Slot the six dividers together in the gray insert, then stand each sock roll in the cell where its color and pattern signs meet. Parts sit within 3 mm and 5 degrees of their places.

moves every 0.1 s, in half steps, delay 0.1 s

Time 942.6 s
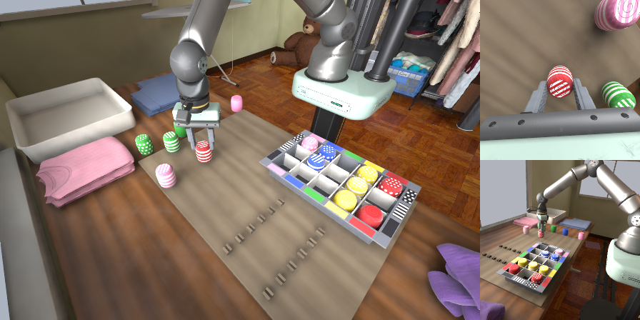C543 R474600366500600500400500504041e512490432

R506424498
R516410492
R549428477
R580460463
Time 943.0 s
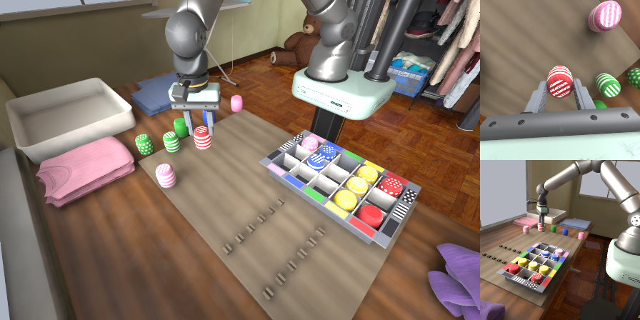C543 R476583365500600500400500504041e519481433

R598486454e537474479
R602496453e533480475
R602500453e534484470
R604500452e533486468
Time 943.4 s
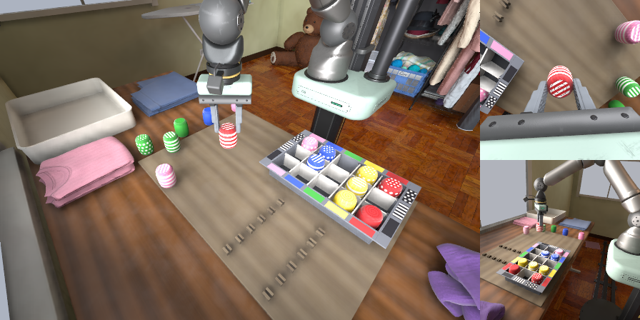C543 R495580356500600500400500504041e525477429

R604500454e534488466
R602500453e533492464
R604500452e533496462
R602500453e534498461
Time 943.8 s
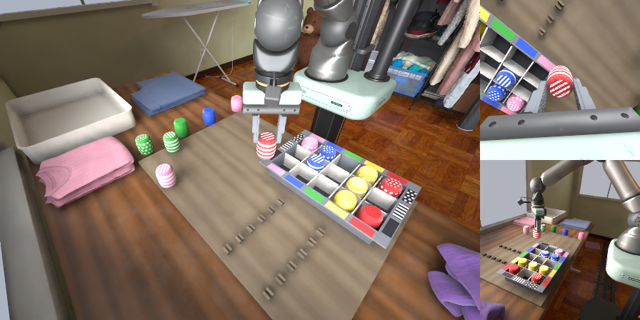C543 R519580345500600500400500504041e533474422

R602500453e536502459
R602500453e535504457
R602500453e535506457
R602500453e536510454
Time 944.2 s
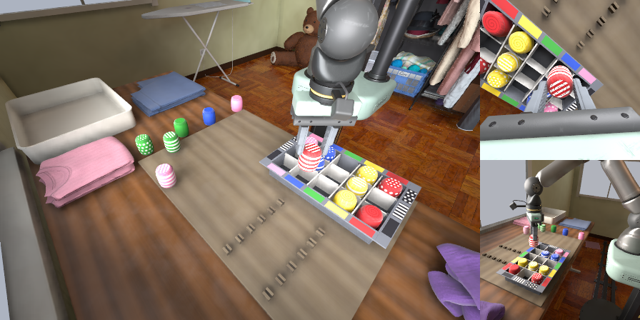C543 R542580335500600500400500504041e541475412

R604500452e538514453
R602502453e538516453
R591508459e536518454
R578512464e531520458
